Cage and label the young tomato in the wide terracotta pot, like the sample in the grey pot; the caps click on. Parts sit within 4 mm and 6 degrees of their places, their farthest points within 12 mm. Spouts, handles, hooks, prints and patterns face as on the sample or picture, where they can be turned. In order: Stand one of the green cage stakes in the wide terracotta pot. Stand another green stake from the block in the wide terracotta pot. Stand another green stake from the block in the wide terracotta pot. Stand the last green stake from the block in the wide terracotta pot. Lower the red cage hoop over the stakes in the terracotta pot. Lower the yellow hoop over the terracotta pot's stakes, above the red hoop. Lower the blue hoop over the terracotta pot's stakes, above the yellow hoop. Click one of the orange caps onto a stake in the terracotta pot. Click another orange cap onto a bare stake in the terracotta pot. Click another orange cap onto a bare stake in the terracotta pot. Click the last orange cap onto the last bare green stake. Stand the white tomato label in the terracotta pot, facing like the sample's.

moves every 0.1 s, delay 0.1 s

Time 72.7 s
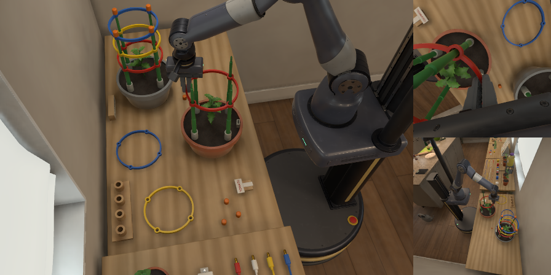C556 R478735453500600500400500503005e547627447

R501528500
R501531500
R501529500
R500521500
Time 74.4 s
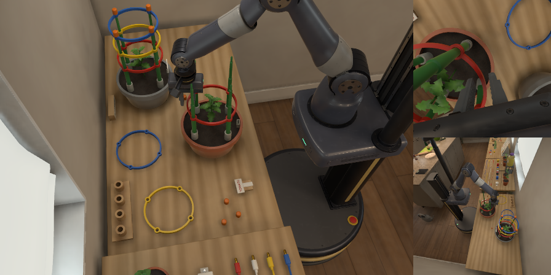C556 R478750452500600500400500503026e538634448

R488497496500499500500
R477507490500498500500
R469513484500497500500
R467519476500496500500
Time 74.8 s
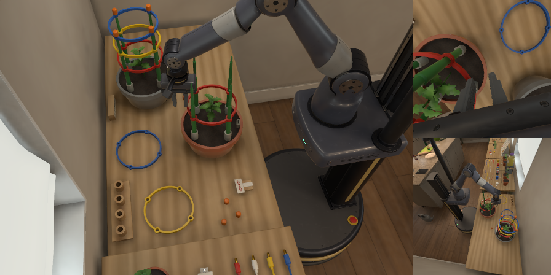C556 R470750449501600500400501501026e536636447

R471522469500495501500
R481524461500495501500
R493524457500494501500
R505523456500494501500
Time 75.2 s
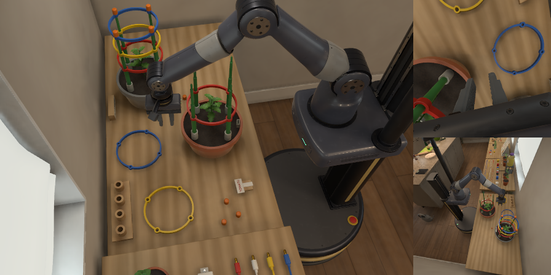C556 R460761434501600500400501493026e526647440

R515521457500494500500
R520521458500494500500
R523522459499494500500
R524522460499493500500
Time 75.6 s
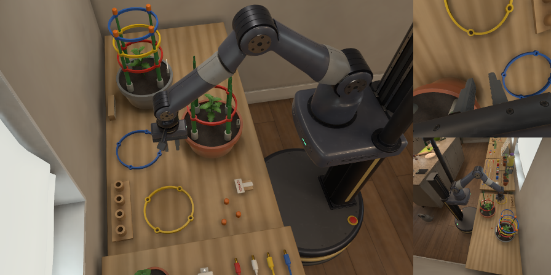C556 R466770415500600501401500484026e524651429

R524523460500493500500
R523526461500493500500
R521528462499493500500
R517529465499495500500
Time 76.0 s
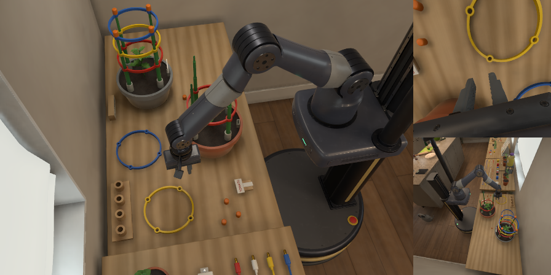C556 R476782398501600501404501473026e525655418

R514529468500496500500
R509525476500497500500
R504518485499498501500
R501509494
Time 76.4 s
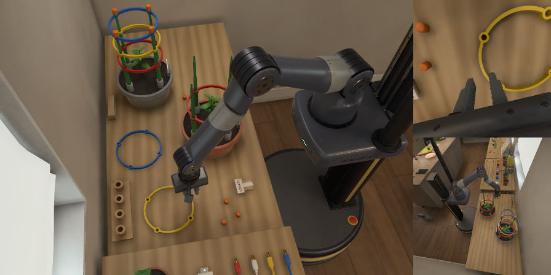C556 R482794386501600501405501468026e524664407

hold
hold
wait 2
R501508501500499500500
R501517502
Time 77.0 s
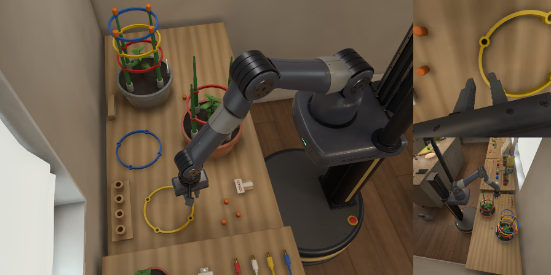C556 R481795385500600500405500468026e523665406

R501520502
R501519502
R501516501500500500500
R501511501
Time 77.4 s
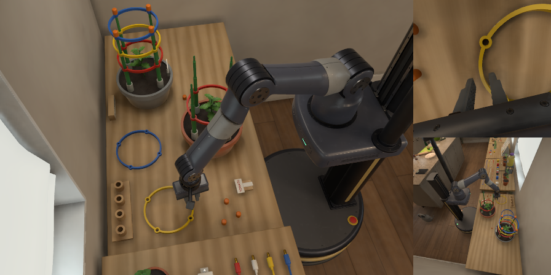C556 R482803385500600500406500467026e521672405

R501505501
R500501501
hold
R500499501500500500474
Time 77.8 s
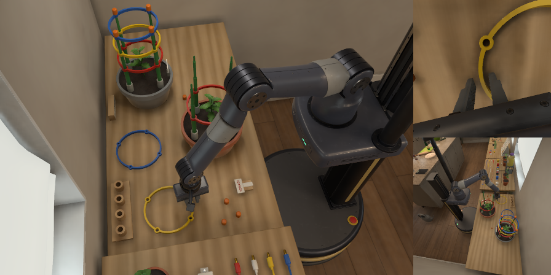C556 R482806385500600500406500467026e520675405

hold
hold
hold
hold
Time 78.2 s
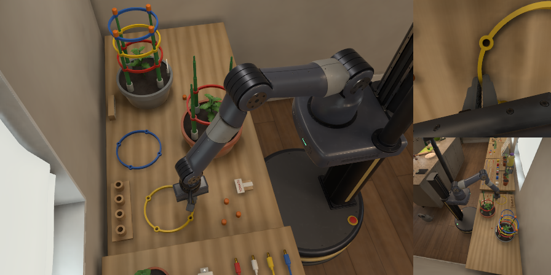C556 R482806385500600500406501467005e520675405

hold
R501494500
R501486500
R501477501
R501471501
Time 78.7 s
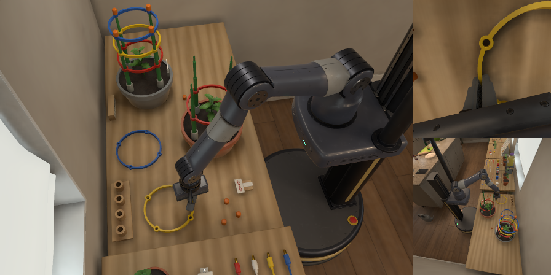C556 R482804385500600500406500467005e521673405

R500472501
R501477501
R501486501
R501493500
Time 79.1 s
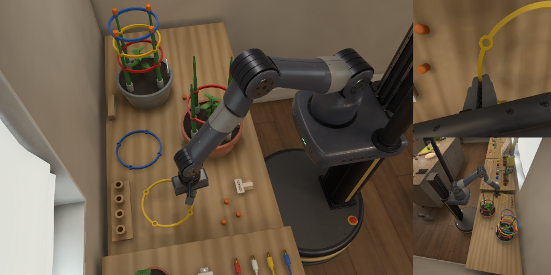C556 R482793385500600500406500467005e524664407

hold
R500499501
hold
hold
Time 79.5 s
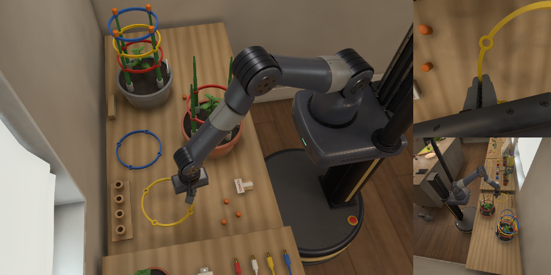C556 R482791385501600500406501467005e524663407

R505487502
R509473503500501500500
R512458504
R514451504500501500500
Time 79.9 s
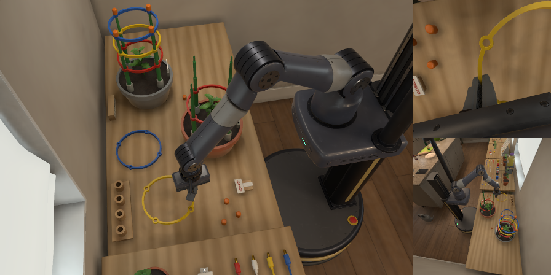C556 R483786386500600500405500467005e527658408

R515447504500501500500
R514446504500501500500
R513446506
R513445508
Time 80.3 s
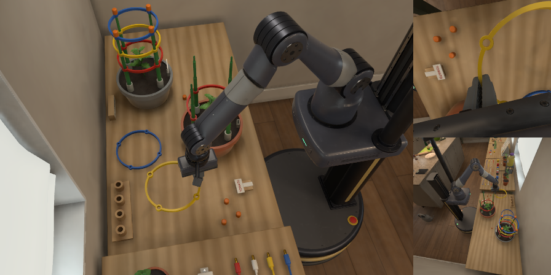C556 R489764387500600500405500469005e538641412

R513446511
R513447513
R513447516500501500500
R513448518
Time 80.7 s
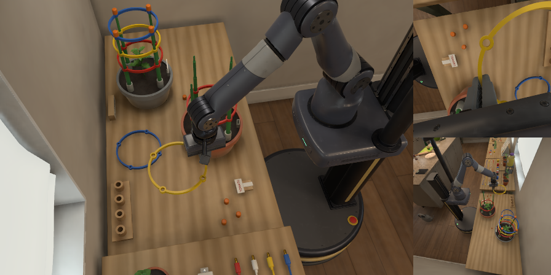C556 R494741391500600500405500469005e552627420

R513450521500502499500
R513452524500503499500
R513453527500504500500
R515454529500504500500
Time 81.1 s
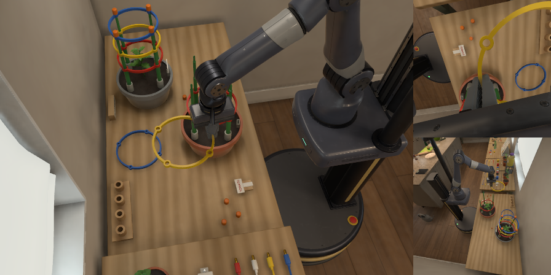C556 R499719400500600500404500472005e567617429

R515457532500505500500
R515459534501507500500
R516461537501508500500
R517464540500509500500
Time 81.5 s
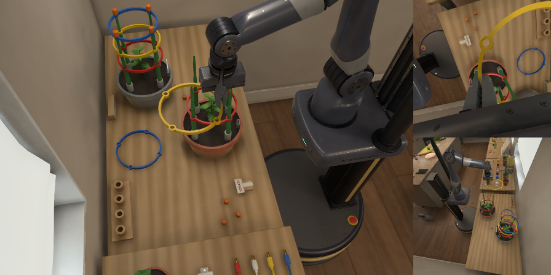C556 R506700414500600500402500480005e582612437

R518469543500509500500
R518475545501509500500
R519486547501508499500
R518499547500508499500
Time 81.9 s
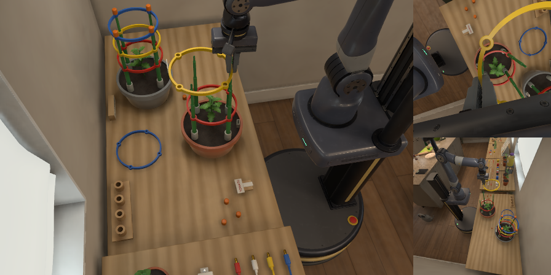C556 R513686432500600500400499493005e596610442

R515516541500506500500
R511530530501504500500
R506537518501503500500
R502537509
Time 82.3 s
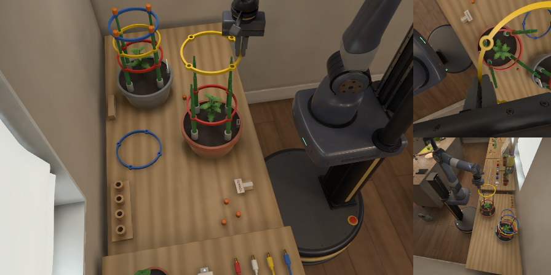C556 R519691449500600499400500502005e600610442

R500529504
R500519502
R500509500
hold
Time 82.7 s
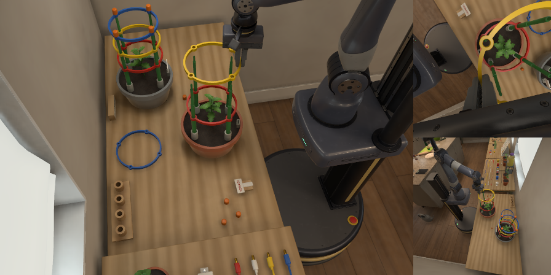C556 R520704451500600500400500504005e596610443

hold
hold
R500506500
R500512499
R500512499
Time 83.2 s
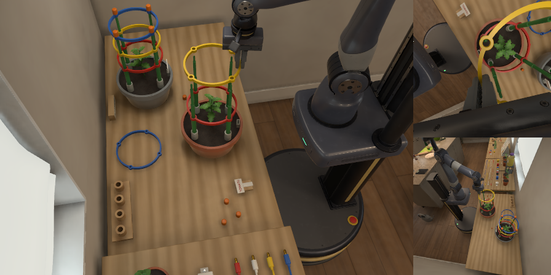C556 R520706451500600500400500504005e596610443

R500509500
R500510500
R500511500
R500516500
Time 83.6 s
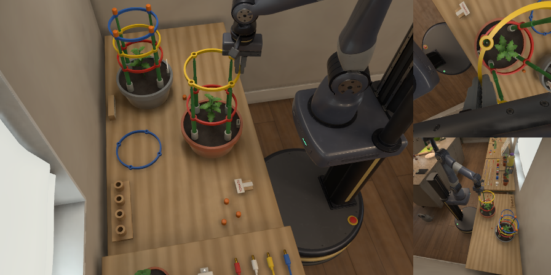C556 R520711451500600500400500504005e593611443

R500523501
R500530501
R500532501
R501531500
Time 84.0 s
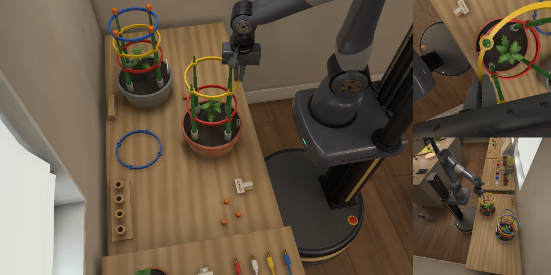C556 R520721451500600500400500504005e587611444

R501528500
R500521500
R500514501
R500506501
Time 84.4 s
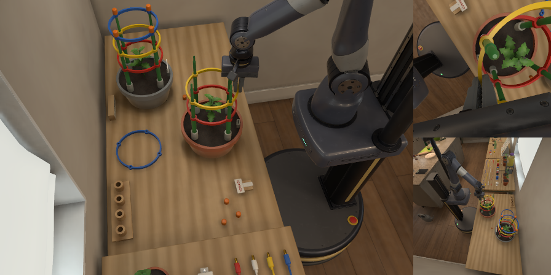C556 R520733451500600500400500504005e578613445

hold
R501501500
hold
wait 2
R501500500500500499510
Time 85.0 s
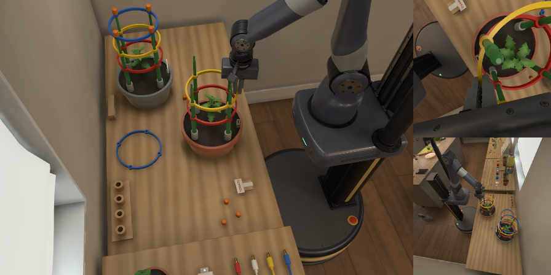C556 R520734451500600500400500504005e577613445

hold
R500500500
hold
R500498500500500500511
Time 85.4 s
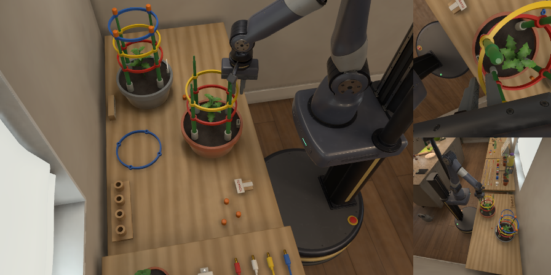C556 R520734451500600500400500504015e577613445

R501488500
R501477500
R498466498500497501500
R495458496500494500500
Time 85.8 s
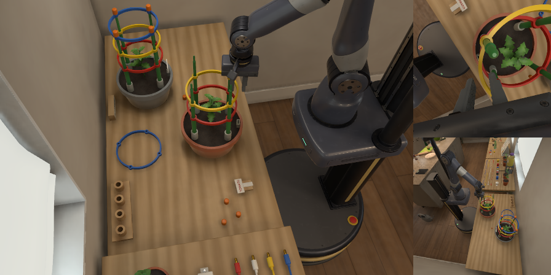C556 R520729451500600500400500504026e581612444

R490454492500491500500
R485456489500489500500
R481462485500488500500
R479468483500489500500
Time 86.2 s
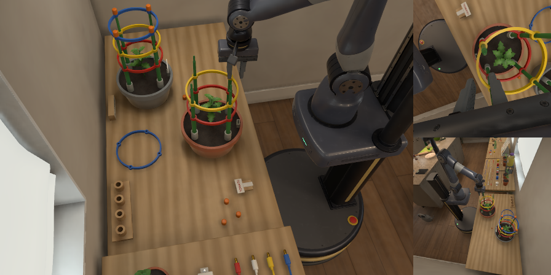C556 R516710447500600500400500491026e590611443

R483477484500492499500
R488485488500495499500
R494492493
hold
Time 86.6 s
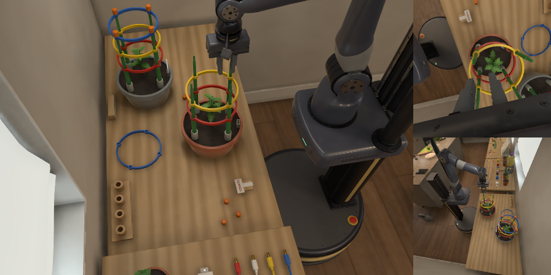C556 R509700441500600500402501479026e587611442

hold
hold
hold
hold
B505494500
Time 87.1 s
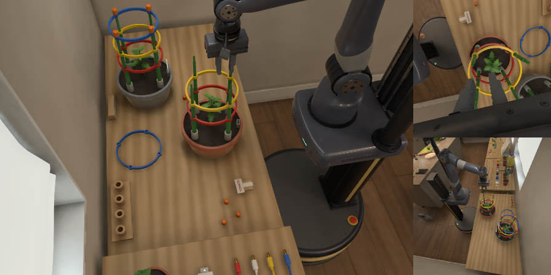C556 R508699440500600500402501478026e587611442

B514482500
B524470499
R497501504499500500500 B531462499
B534457499
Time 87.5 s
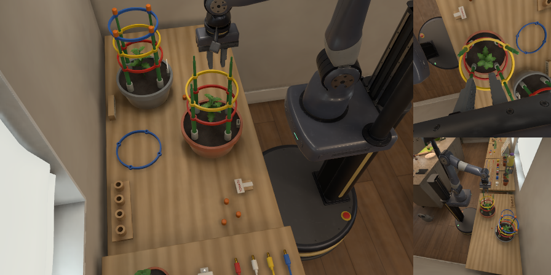C556 R500699448500600500402500478026e581611448

B535456500
B533459499
B528466499
R501499499 B519475500
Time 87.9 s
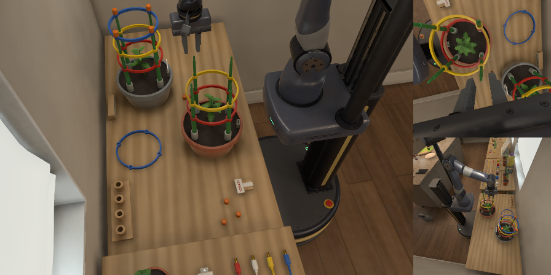C556 R482699464500600500402500479026e563611464

B509488500
hold
hold
hold
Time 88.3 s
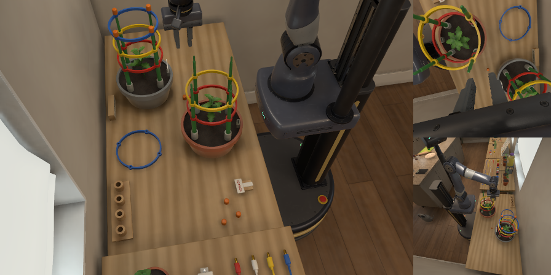C556 R478699468500600500402500479026e557611470

hold
R491508497500499500500
R482518493
R476530490500498500500
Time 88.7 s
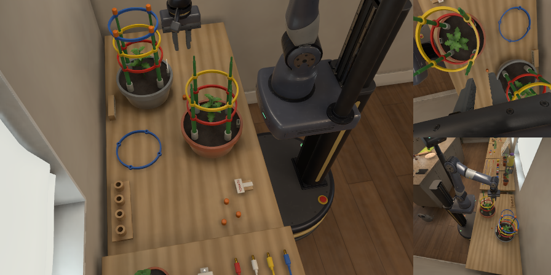C556 R475701466500600500402500478026e555611469

R474538488500496500500
R476544488500495500500
R480547490500495501500
R484550491500495501500
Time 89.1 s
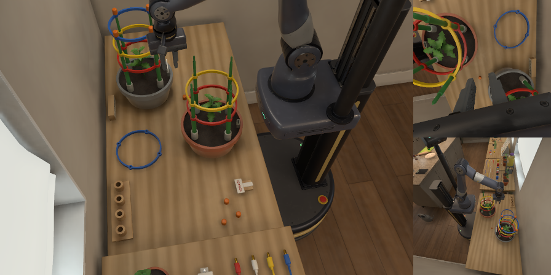C556 R465719461501600500404501472026e538615468

R486550492500495501500
R487550493499495500500
R488551493499496500500
R488550493500496501500
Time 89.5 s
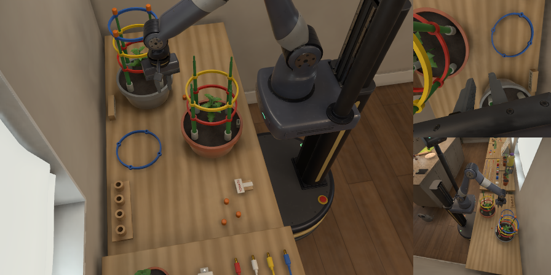C556 R458741458501600500406501465026e521623465

R488550492500495501500
R488550492500496501500
R488551493500496500500
R487551493500496500500
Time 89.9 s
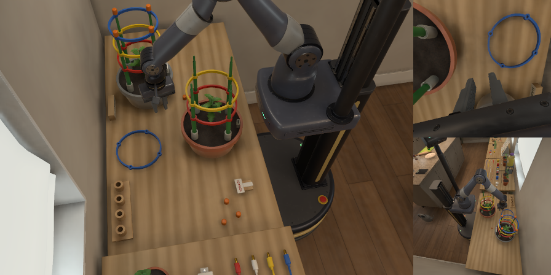C556 R453764454501600500409501460026e506636462

R488550493500497501500
R490549494500497501500
R491545495500497501500
R494537497
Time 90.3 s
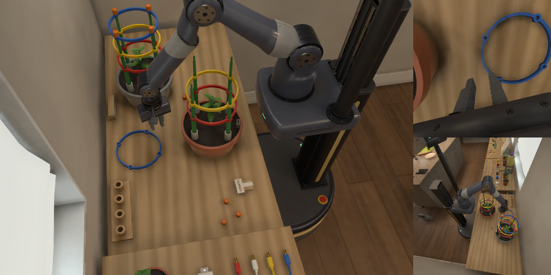C556 R448785451501600500411501455026e492652459

R497525499499499500500
R500511500
R500503500500500501500
hold
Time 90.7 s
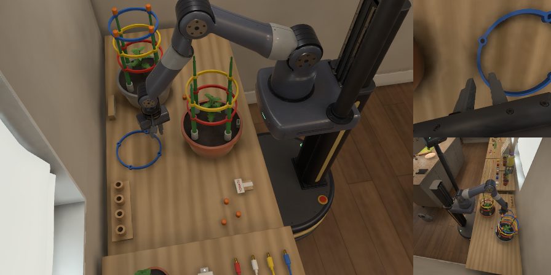C556 R446795450501600500411500454026e487662458

hold
R502508501
R503517502500499500500
R504520502
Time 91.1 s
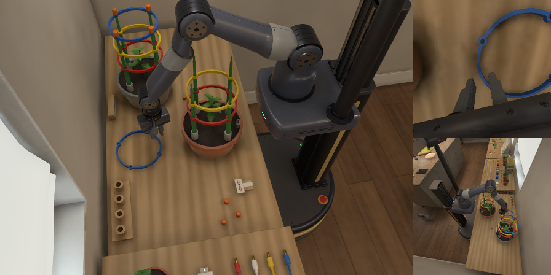C556 R447799450500600500412500453026e486665457

R503519501
R502516500
R501512500
R500506500500500500500
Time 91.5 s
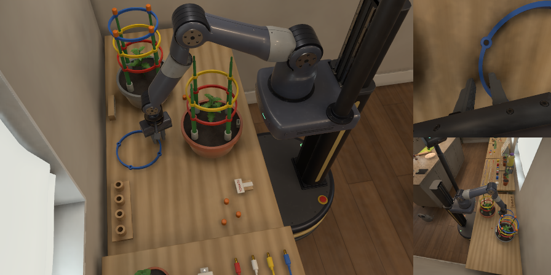C556 R447805451500600500412500453026e484670457

hold
hold
R501500501500500500474
hold
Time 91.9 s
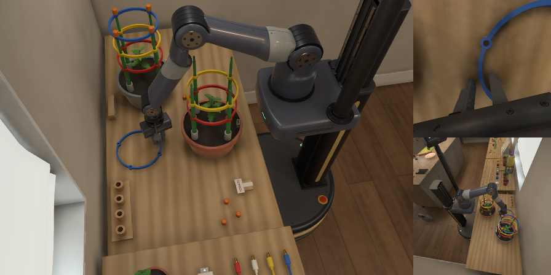C556 R447806451501600500412501453025e483671457

hold
hold
hold
hold
